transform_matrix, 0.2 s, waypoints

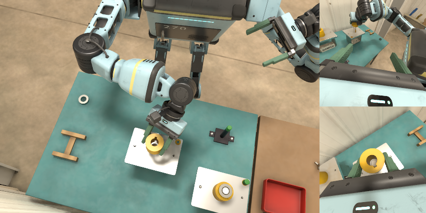R 619 -84 225, 61 -33 -72, -48 -88 -1, 58. L 305 212 365, 37 -86 -35, -90 -43 8, 110. Base. Camera 831 -74 1036, -39 -1 -92, -10 99 4
right matrix: 0.633 -0.481 0.606 0.619 -0.352 -0.876 -0.328 -0.084 0.689 -0.006 -0.724 0.225; gripper: 0.058
left matrix: 0.219 -0.901 0.374 0.305 -0.289 -0.426 -0.857 0.212 0.932 0.080 -0.353 0.365; gripper: 0.110
base: 0.000 0.000 0.000

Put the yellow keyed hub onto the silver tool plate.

right matrix: 0.633 -0.481 0.607 0.619 -0.352 -0.876 -0.328 -0.085 0.690 -0.006 -0.724 0.221; gripper: 0.047
left matrix: 0.219 -0.901 0.374 0.305 -0.289 -0.426 -0.858 0.212 0.932 0.080 -0.353 0.366
